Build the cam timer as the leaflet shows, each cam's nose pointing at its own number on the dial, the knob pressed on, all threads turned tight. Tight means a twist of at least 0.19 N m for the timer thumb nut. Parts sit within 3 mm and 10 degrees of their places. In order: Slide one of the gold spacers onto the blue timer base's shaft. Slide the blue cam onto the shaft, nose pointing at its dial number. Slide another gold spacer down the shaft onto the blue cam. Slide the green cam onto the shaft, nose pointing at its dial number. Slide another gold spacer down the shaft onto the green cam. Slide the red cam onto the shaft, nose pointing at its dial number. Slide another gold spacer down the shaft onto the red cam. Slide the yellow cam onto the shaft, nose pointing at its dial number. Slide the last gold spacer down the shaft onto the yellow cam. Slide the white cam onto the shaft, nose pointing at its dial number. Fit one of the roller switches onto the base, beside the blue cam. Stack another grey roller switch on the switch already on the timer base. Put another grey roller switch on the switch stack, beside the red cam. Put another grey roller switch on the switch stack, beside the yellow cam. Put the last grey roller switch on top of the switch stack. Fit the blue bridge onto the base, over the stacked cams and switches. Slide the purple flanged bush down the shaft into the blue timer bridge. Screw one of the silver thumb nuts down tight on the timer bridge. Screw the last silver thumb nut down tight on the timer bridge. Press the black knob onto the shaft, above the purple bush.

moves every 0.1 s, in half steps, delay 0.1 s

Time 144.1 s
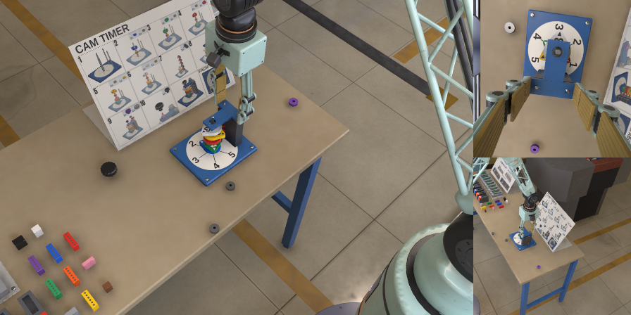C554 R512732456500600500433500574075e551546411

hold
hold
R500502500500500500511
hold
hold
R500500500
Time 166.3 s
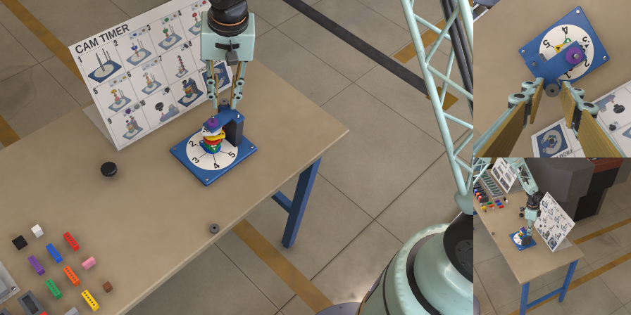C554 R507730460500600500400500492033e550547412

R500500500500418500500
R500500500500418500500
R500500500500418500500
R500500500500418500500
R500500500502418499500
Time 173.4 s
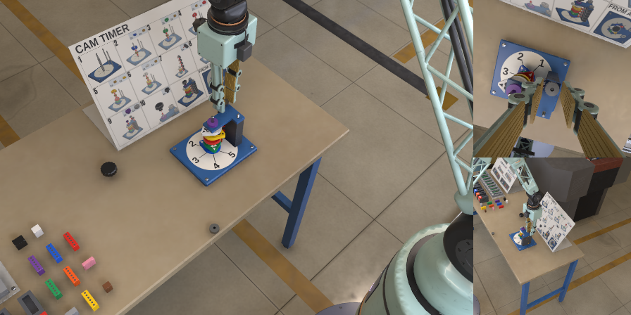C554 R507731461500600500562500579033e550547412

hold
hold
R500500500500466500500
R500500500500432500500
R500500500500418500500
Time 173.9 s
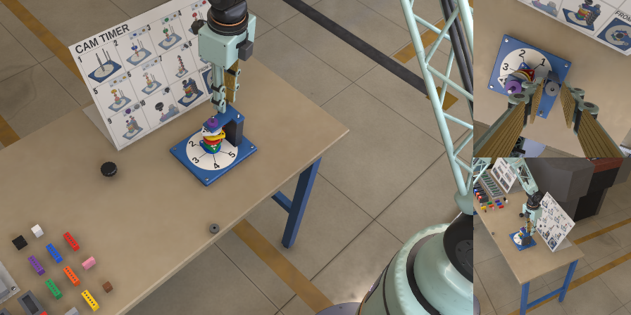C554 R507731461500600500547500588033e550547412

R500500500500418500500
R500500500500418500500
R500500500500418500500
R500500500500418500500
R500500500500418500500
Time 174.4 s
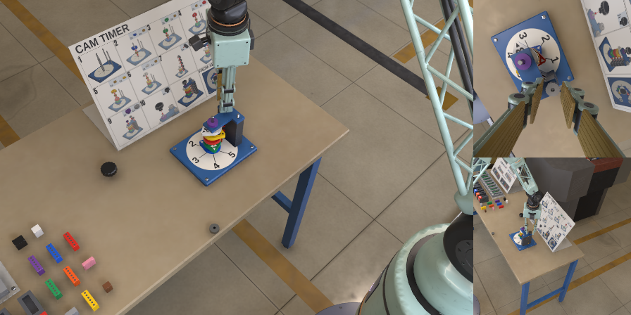C554 R507731460500600500473500596033e550547412

R500500500500418500500
R500500500500418500500
R500500500500418500500
R500500500500418500500
R500500500500418500500
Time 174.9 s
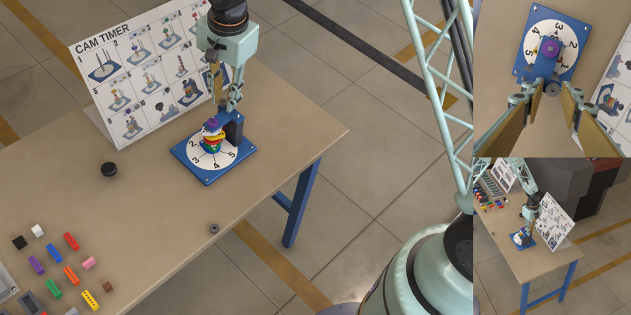C554 R507731460500600500414500551033e550547412

R500500500500418500500
R500500500500418500500
R500500500500418500500
R500500500500418500500
R500500500500418500500
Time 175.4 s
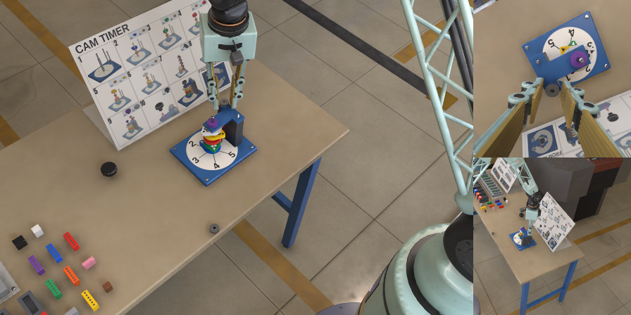C554 R507731460500600500403500478033e550547412

R500500500500418500500
R500500500500416500500
R500500500502418499500
R500500500502418499500
R500498500500418500500
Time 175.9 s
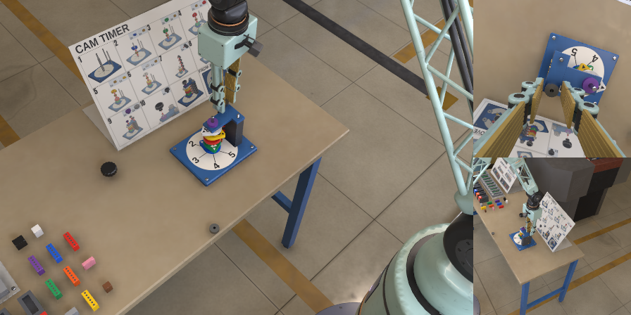C554 R507731460500600500445500416033e550547412

R501500502499418498500
R500500500500418500500
R498500501500418500500
R500498500500418500500
R500500500500418500500
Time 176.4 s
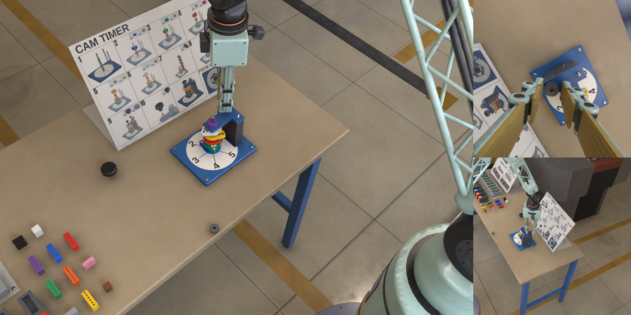C554 R507730461500600500518500402033e550547412

R500500500500418500500
R500500500500418500500
R500500500500418500500
R500500500500418500500
R500500500500418500500
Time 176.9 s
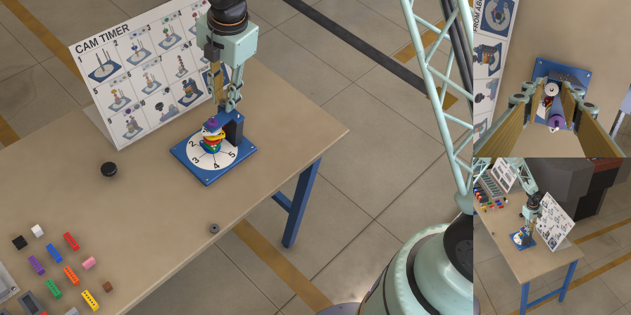C554 R507730461500600500581500442033e550547412

R500500500500418500500
R500500500500418500500
R500500500500424500500
R500500500500452500500
R500500500500482500500
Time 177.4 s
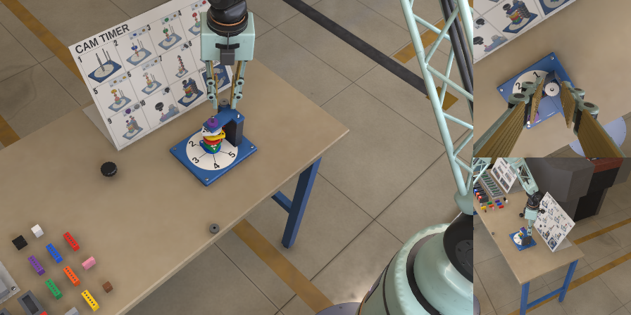C554 R507731461500600500600500510033e550547412

hold
R500500500500500500479
hold
hold
hold
hold
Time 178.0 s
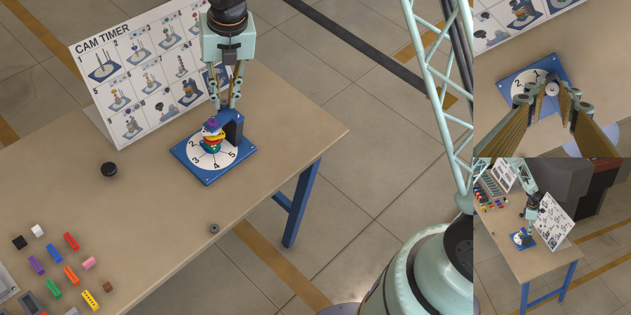C554 R507731460500600500599500513024e550547412

hold
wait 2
R500500500500534500500
R500500500500568500500
R500500500500584500500
R500500500500584500500
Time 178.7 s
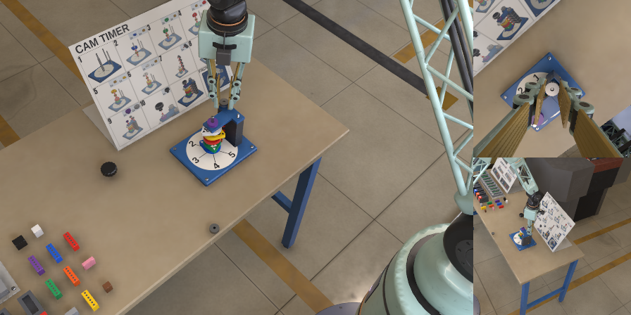C554 R507731460500600500598500481023e550547412

R502500499500582500500
R502500499500582500500
R502500499500582500500
R502500499500582500500
R502500499500582500500
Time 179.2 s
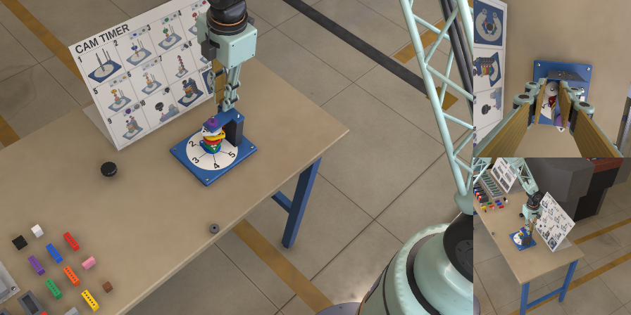C554 R507731461500600500558500419023e550547412

R502500499500582500500
R502500499500582500500
R502500499500582500500
R504500499500582500500
R504500499500582500500
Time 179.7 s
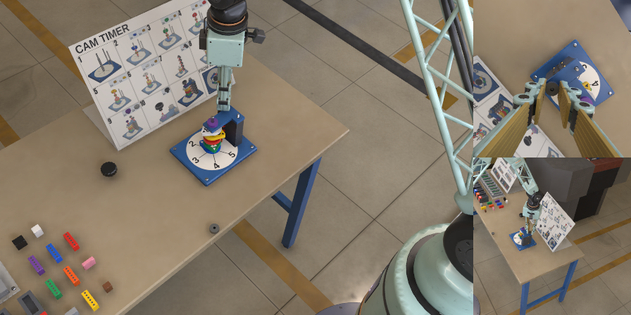C554 R507731461500600500486500401023e550547412

R501500498499584498500
R501500498499582498500
R501500498500582500500
R503500497500582500500
R501500498498582501500
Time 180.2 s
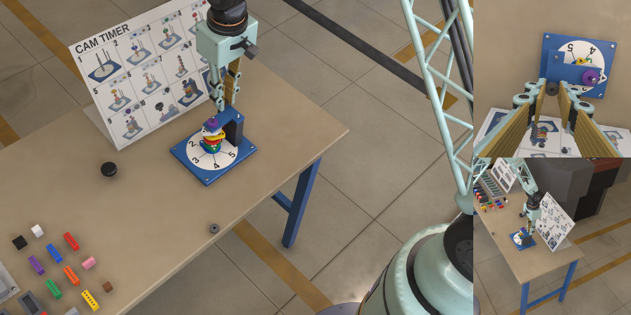C554 R507731461500600501421500438023e550547412

R501500498498582499500
R501500498498582501500
R501500498500582500500
R501500498500582500500
R501500498500582500500
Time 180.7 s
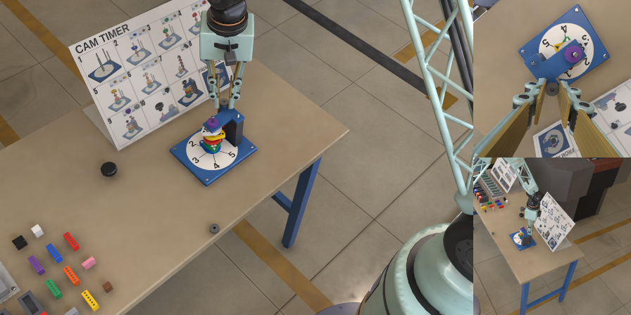C554 R507731461500600500400500510023e550547412

R501498498498582501500
R501498498498582501500
R501498498500582500500
R499498498500582500500
R499498498500582500500
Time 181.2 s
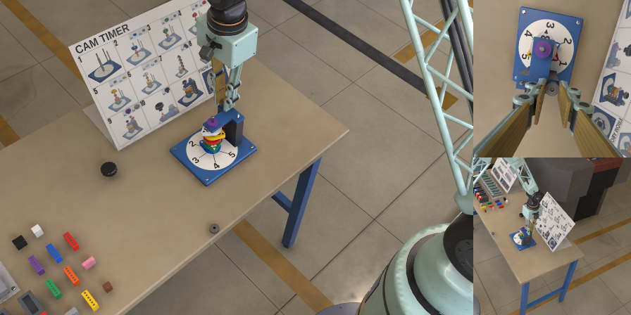C554 R507731461500600500435500576023e550547412

R499498498499582502500
R499498498500582500500
R499498498500582500500
R499498498500582500500
R499498498501582502500
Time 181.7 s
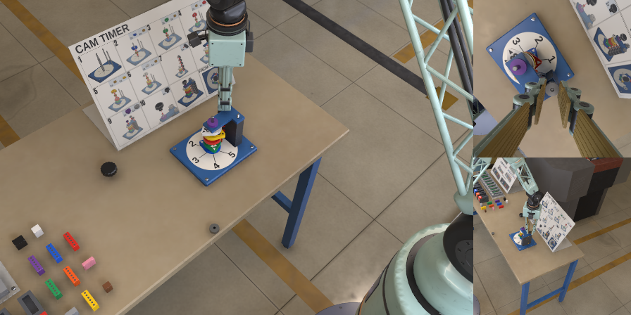C554 R507731461501600500505500600023e550547412

R499498498500582500500
R500498500498576499510
R500498500498548501500
hold
R499500498500502500500
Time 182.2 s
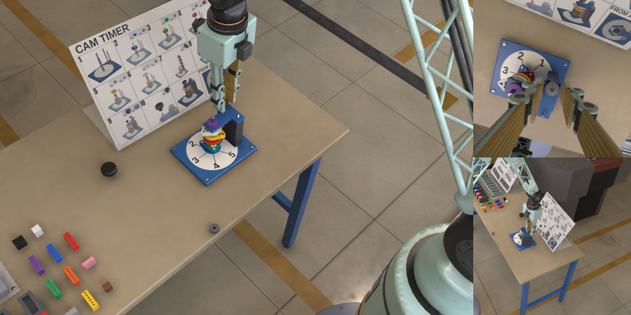C554 R507730461500600500561500579033e550547412

hold
R500500500
hold
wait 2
R500500500500466500500
R500500500500432500500
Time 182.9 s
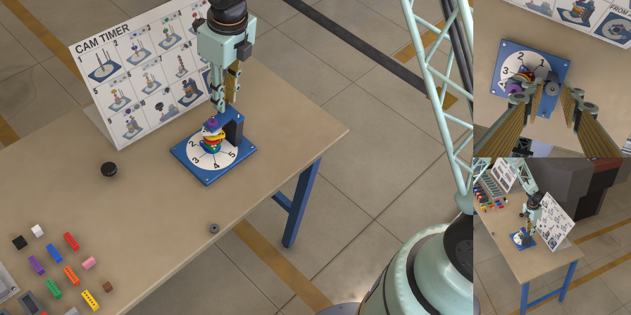C554 R507731461500600500559500581033e550547412

R500500500500418500500
R500500500500418500500
R500500500500416500500
R500500500500416500500
R500500500500418500500
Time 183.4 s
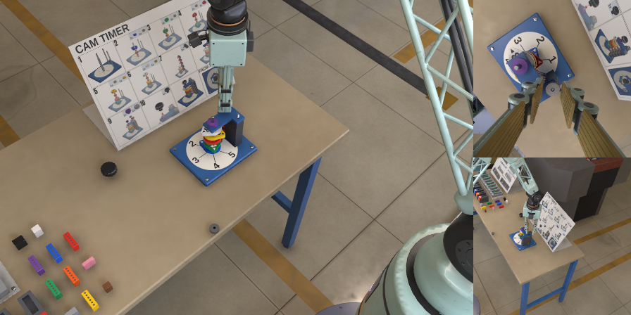C554 R507731460500600500487500599033e550547412

R500500500500418500500
R500500500500418500500
R500500500500418500500
R500500500500418500500
R500500500500418500500
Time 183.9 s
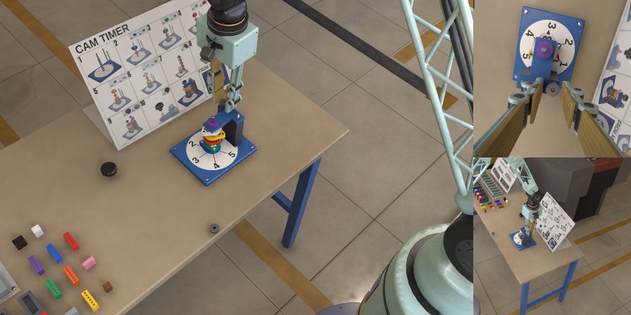C554 R507731460500600500422500563033e550547412

R500500500500418500500
R500500500500418500500
R500500500500418500500
R500500500500418500500
R500500500500418500500
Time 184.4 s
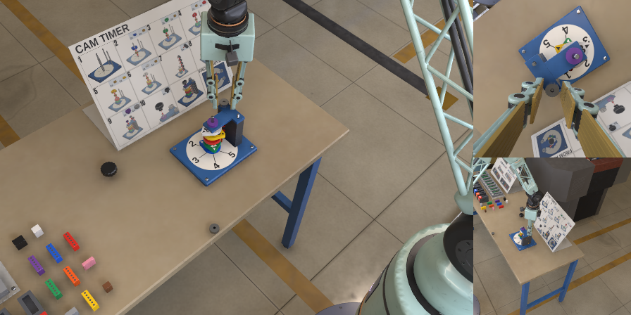C554 R507731460500600500400500492033e550547412

R500500500500418500500
R501500502500418500500
R501500502500418500500
R500500500500418500500
R499500498500418500500
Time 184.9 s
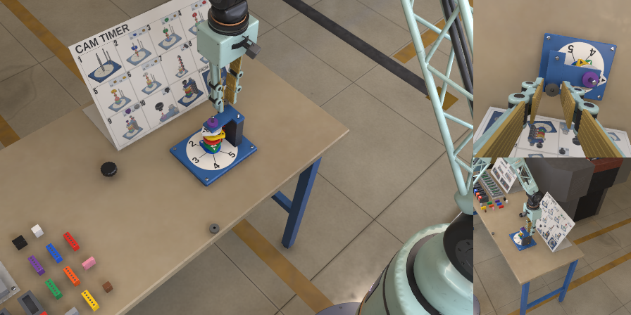C554 R507731461500600500434500425033e550547412

R500500500500418500500
R500500500500418500500
R500500500502418499500
R500500500502418499500
R500500500500418500500
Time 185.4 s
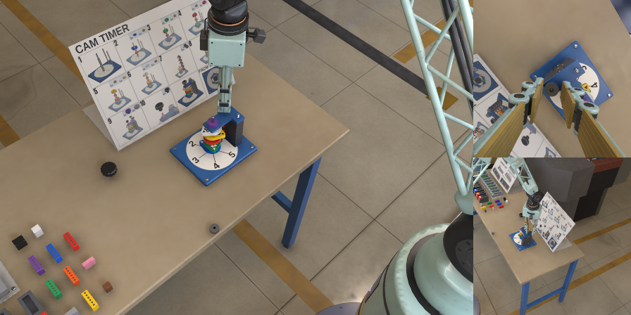C554 R507731460500600500504500400033e550547412

R500500500500418500500
R500500500500418500500
R500500500500418500500
R501500502500418500500
R500500500500418500500
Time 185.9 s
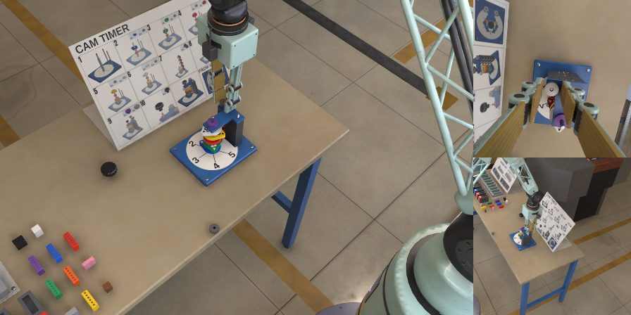C554 R507731461500600500572500431033e550547412

R500500500500418500500
R500500500500418500500
R500500500500418500500
R500500500500424500500
R500500500500452500500
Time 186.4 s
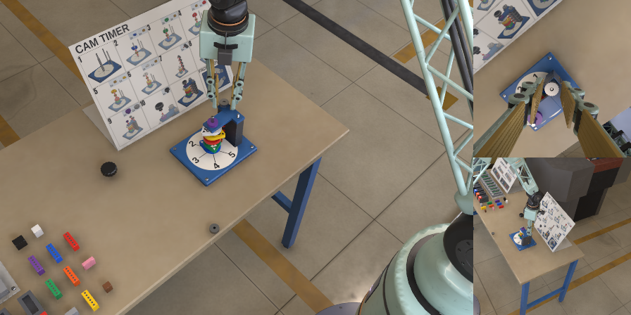C554 R507731461500600500600500499033e550547412

R500500500500482500500
hold
R500500500500502500479
hold
hold
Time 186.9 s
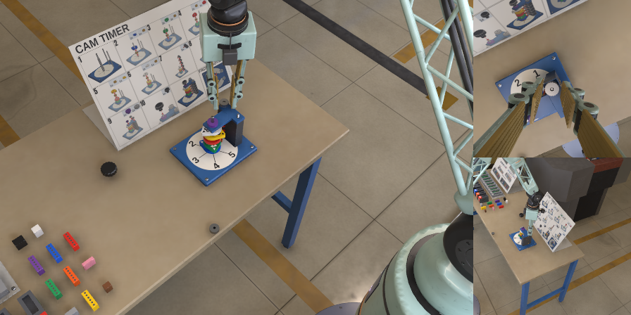C554 R507731460500600500599500514033e550547412

hold
hold
hold
hold
hold
R500500500500534500500
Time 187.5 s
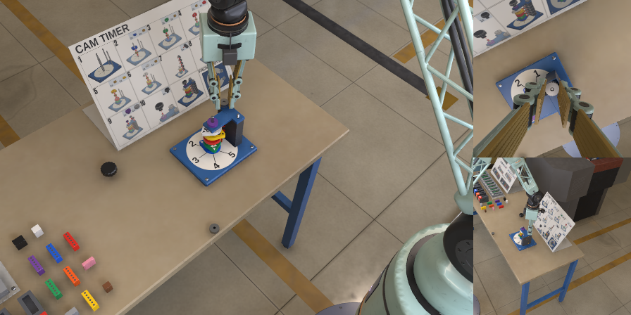C554 R507731460500600500599500513022e550547412

R500500500500568500500
R500500500500582500500
R500500500500582500500
R502500499500582500500
R502500499500582500500
